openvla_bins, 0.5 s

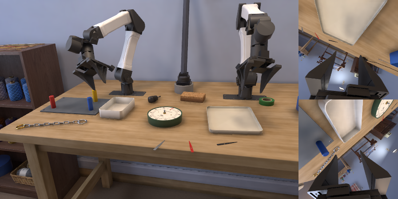R -222 -66 1081, 22 87 -45, 77 -43 -47, 66. L 378 -40 898, -15 96 -23, 99 15 0, 66. Camera 429, -6 -93 -35

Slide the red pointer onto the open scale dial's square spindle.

205 129 125 143 126 110 153 67 153 94 141 138 120 157
